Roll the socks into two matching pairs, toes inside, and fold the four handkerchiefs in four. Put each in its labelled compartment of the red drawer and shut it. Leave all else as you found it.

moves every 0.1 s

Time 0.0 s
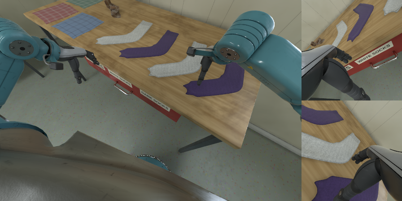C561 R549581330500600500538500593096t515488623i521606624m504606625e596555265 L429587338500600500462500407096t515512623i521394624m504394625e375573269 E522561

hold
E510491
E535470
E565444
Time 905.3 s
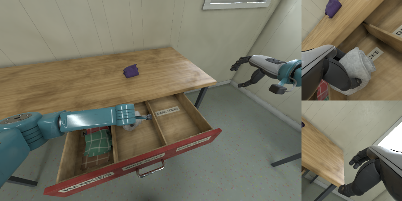C545 R587561348492586550486450585059t515510624i521584625m504584625e623569248 L471624335500600500531500405025t515472624i521433625m505432625e408570291 E500545

L503514489
L504512489
L504512488
L504512488
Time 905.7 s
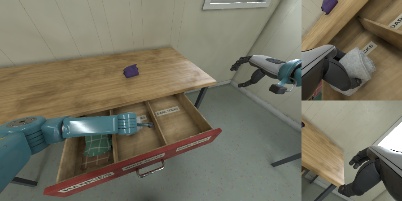C545 R587561347492586550486450585059t515510624i521584625m504584625e623569248 L473629329500600500531500405025t515472624i521433625m505432625e409573290 E500545

L504510488
L504509487
L504508487
L504508489
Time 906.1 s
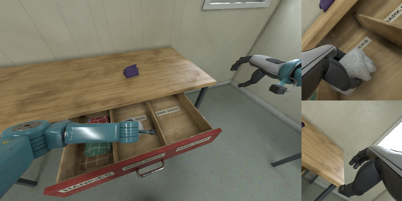C545 R587561347492586550486450585059t515510624i521584625m504584625e623569248 L474633324500600500530500405025t515472624i521433625m505432625e410576289 E500545

L504507490
L503506490
L502505491
L502504494e501500501
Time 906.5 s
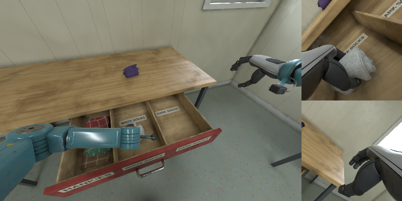C545 R587561347492586550486450585059t515510624i521584625m504584625e623569248 L475635320500600500531500405025t515472624i521433625m505432625e411578287 E500545

hold
hold
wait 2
L500501500t500501500i500499500
Lt500506500i500494500m500495500
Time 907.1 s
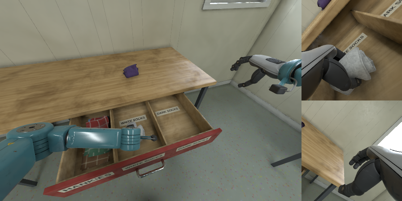C545 R587561347492586550486450585059t515510624i521584625m504584625e623569248 L476636320500600500531500405025t515473624i521433625m505432625e411578288 E500545

L500501500t500504500i500497500m500498500
L500501500t500509500i500493500m500493500
L500502500t500503500i500498500m500498500
Lt500507500i500493500m500493500
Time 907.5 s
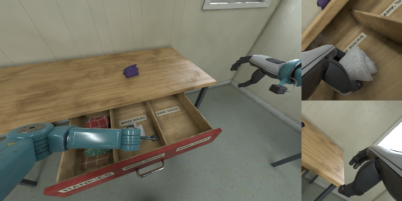C545 R587561347492586550486450585059t515510624i521584625m504584625e623569248 L476636320500600500531500405040t515480624i521426626m504426625e411578288 E500545

Lt500509500i500491500m500491500
hold
hold
hold
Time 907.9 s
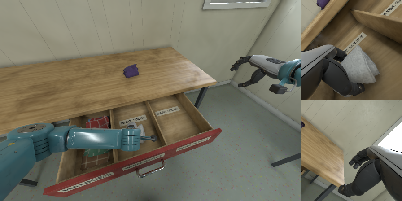C545 R587561347492586550486450585059t515510624i521584625m504584625e623569248 L476636320500600500531500405057t515489624i521417626m504417625e411578288 E500545

Lt500502500i500499500m500499500
Lt500504500i500497500m500497500
Li500497500
Lt500502500
Lt500502500i500498500m500498500
Lt500504500i500496500m500496500
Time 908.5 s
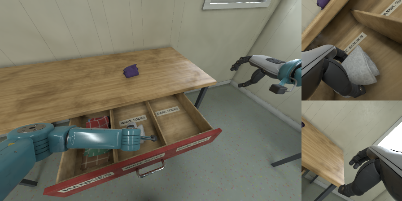C545 R587561347492586550486450585059t515510624i521584625m504584625e623569248 L476636320500600500531500405064t515493624i521414626m504414625e411578288 E500545

hold
hold
Lt500502500i500498500m500498500
Lt500503500i500496500m500496500
Lt500503500
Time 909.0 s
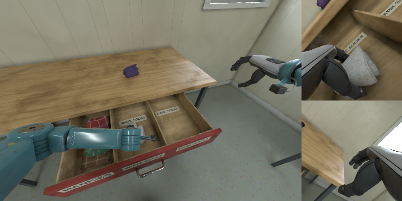C545 R587561347492586550486450585059t515510624i521584625m504584625e623569248 L476636320500600500531500405074t515498624i521408626m504408625e411578288 E500545

hold
Lt500502500m500498500
Lt500504500i500496499m500496500
Li500497500
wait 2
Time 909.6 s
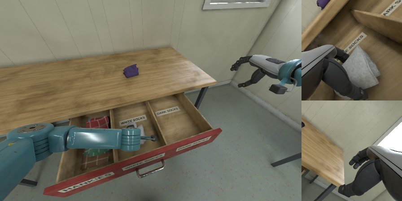C545 R587561347492586550486450585059t515510624i521584625m504584625e623569248 L476636320500600500531500405084t515503624i521404626m504404625e411578288 E500545

hold
Lt500502500i500498500m500498500
Lt500504500i500496500m500497500
hold
Lm500498500
Lt500502500i500499500m500498500
Lt500503500i500497500m500496500
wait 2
